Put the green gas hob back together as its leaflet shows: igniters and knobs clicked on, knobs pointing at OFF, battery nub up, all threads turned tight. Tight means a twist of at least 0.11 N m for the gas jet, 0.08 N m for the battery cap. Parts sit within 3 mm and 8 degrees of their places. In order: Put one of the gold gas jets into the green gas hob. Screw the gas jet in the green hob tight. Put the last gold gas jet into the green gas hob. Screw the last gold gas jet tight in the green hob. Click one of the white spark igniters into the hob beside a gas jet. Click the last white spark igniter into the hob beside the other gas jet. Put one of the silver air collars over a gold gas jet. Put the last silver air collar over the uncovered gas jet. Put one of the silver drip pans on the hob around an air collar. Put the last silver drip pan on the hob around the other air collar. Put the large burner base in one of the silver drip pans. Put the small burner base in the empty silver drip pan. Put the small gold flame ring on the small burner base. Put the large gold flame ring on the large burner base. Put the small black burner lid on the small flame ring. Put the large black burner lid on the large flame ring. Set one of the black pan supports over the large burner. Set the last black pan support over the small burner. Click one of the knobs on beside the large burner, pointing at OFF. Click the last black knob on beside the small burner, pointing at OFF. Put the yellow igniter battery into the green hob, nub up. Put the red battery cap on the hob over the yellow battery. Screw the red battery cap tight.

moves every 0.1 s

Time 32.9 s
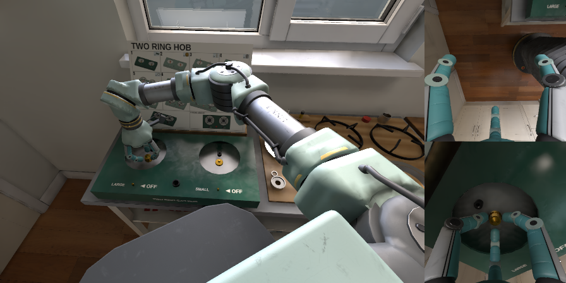C549 R440631350501600500529500404031t500477646i520512646m479512647e510559343 L373572281500600500590500543142t500582647i571459647m429459647e360529214 E475549

R501499500500431500500
R501499499499432500500
R501498499499432500500
R502498500500432501500
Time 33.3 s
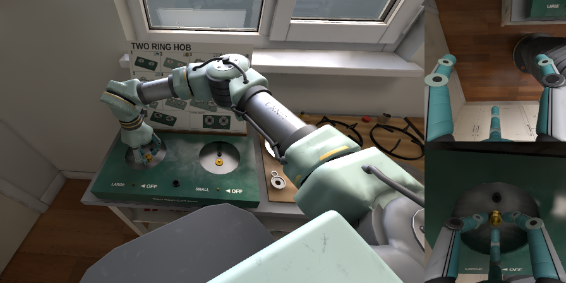C549 R440631349501600500591499459031t500477646i520512646m479512647e509555343 L373572281500600500590500543142t500582647i571459647m429459647e360529214 E475549

R502499500500432501500e498497500
R502501500500432500500
R501503499500432500500
R501503499500436500500
